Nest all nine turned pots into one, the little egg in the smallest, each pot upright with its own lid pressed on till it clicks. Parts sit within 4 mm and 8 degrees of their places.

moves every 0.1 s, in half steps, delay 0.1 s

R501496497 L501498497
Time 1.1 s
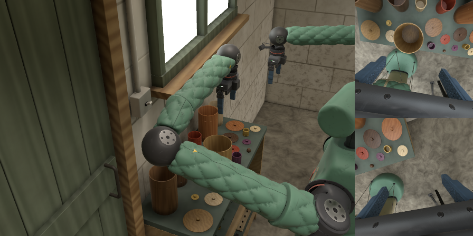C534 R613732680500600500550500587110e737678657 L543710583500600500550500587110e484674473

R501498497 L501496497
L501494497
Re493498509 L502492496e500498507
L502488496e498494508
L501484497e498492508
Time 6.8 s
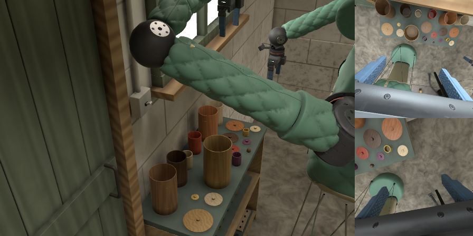C534 R612733679500600499550500587100e728627675 L542630583500600500549500587110e484595472

R471554452500500500460 L457498428500490500500e487514431
R464568440501500502466 L447498415500488500500e487518412
R461574435 L445496407500486500500e488522407
R458576434 L444496403500486500500e491526403
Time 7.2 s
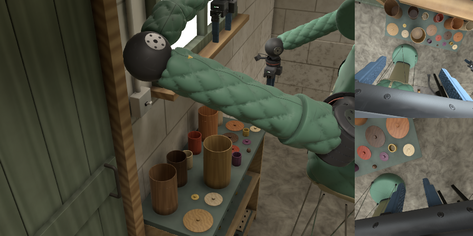C534 R606744670500600500550500587035e725646680 L534630569500600500543500590110e481597456

R460576438 L443496404500486500500e495528403
R459580436 L443496404500486500500e500530402
R458580434 L443496404500484500500e503532403
R459574436 L444496406498486501500e506532408
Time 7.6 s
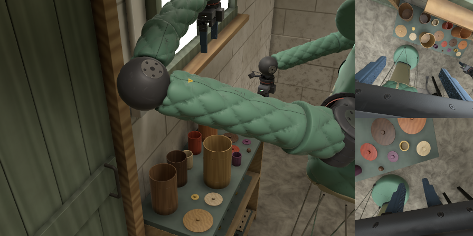C534 R597761657500600500550500587035e719681680 L521630550500600501534499594110e481603433

R459576436 L441498405498486501500e511534409
R459576436 L442498407500486500500e515536412
R459576436 L443498404500486500500e518538410
R461574439 L443498404498486501500e520538413
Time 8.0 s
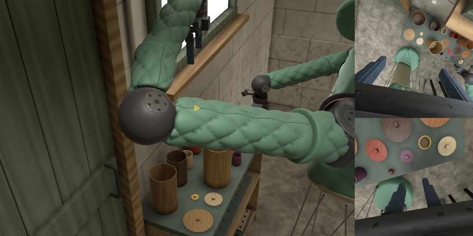C534 R588778644500600500550500587035e710709676 L509630530500600501523499597110e483610411

R465564446 L444498406498486501500e524534420
R471556452 L441496405500484500500
R478542464 L443496404500484500500
R485528474 L443498404498486501500
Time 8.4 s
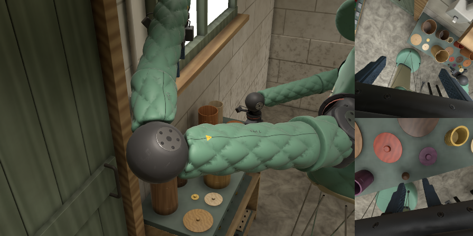C534 R581793632500600500550500587035e701727669 L496630511500600501513499599110e489617392

R491516485 L443498404498486501500e532538432
L442498407500486500500e535532437
L444496410500486500500e533530443
L448496412498486501500
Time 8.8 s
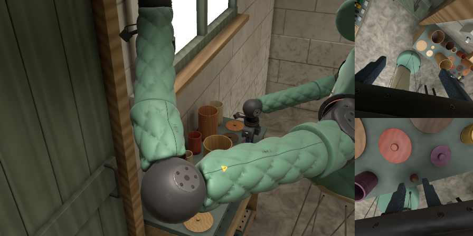C534 R578797628500600500550500587035e698732666 L483630491500600501502499600110e497626376

R500498500 L453496421498488501500
L460498433498490501500e523518468
L469498449498492501500e519506477
L482496466499494503500e512502486
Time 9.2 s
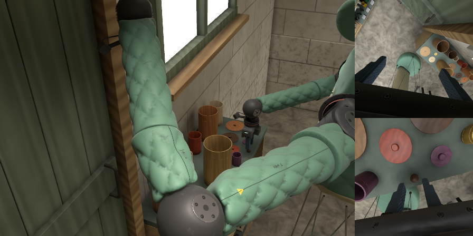C534 R578797628500600501550500587035e698732666 L472630474501600500493500600110e504632365

L490496480e508498493
L498496492500498500500
hold
R503498501
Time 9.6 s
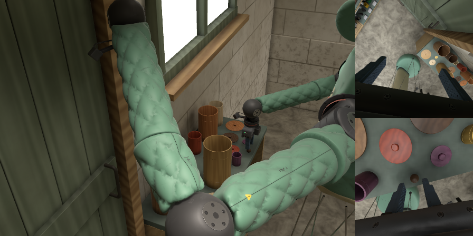C534 R578797628500600501550500587035e698732666 L469630468500600500490500600110e507632362

hold
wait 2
L505496501
R505496501 L508494502
hold
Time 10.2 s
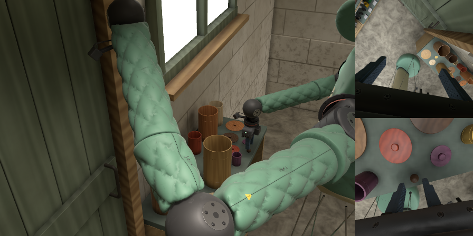C534 R578797628500600501550500587035e698732666 L469630468500600500490500600110e507632362

hold
hold
Re491496505 L503496501
R500498500e484480516
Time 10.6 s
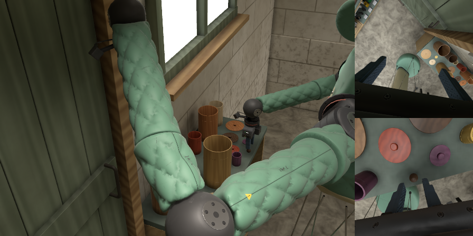C534 R578797629500600501550500587035e698732667 L469630469500600500490500600110e507632362

Re480468526
Re478464529
Re479462531
Re480464528
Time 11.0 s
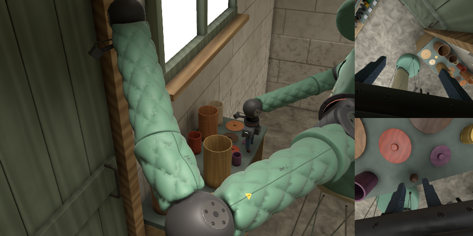C534 R578797629500600501550499587035e696725671 L469630469500600500490500600110e507631362

Re479466524
Re478468522
Re477468523
Re478468522
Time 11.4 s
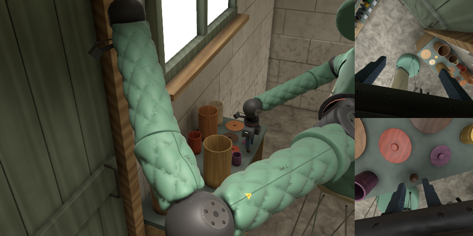C534 R578797629500600501550499587035e692717677 L469630469500600500490500600110e507631362

Re477470521
Re478470518
Re478470518
Re475470517
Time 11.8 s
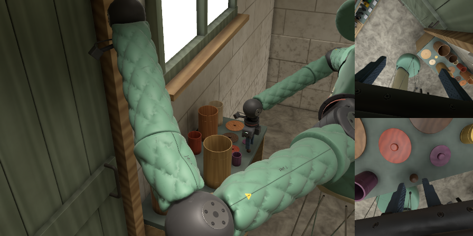C534 R578797629500600501550499587035e688710681 L469630469500600500490500600110e507631362

Re475472517
Re476474514
Re476472514
Re476472514
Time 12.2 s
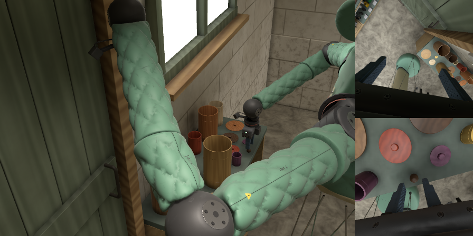C534 R578797629500600501550499587035e685703685 L469630469500600500490500600110e507631362

Re476472514
Re475474513
Re474476511
Re472472512
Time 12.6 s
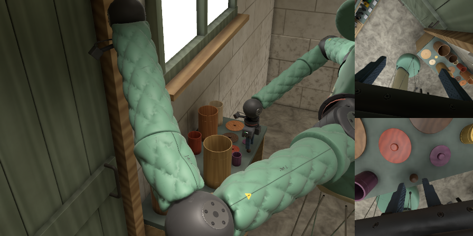C534 R578797629500600501550500587035e681697687 L469630469500600500490500600110e507631362

Re472472512
Re471472510
Re471472510
Re471472510
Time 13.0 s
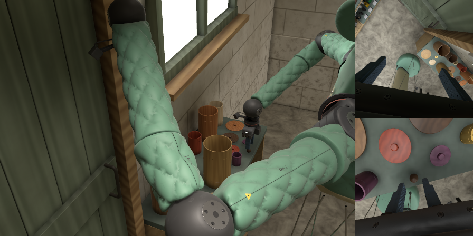C534 R578797629500600501550500587035e676691690 L469630469500600500490500600110e507631362

Re470474509
Re470472509
Re467470508
Re466468509
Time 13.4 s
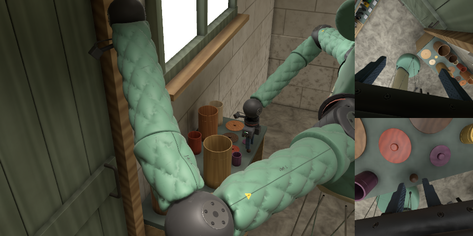C534 R578797629500600501550500587035e672684692 L469630469500600500490500600110e507631362

Re465470507
Re465468507
Re464468505
Re463470504
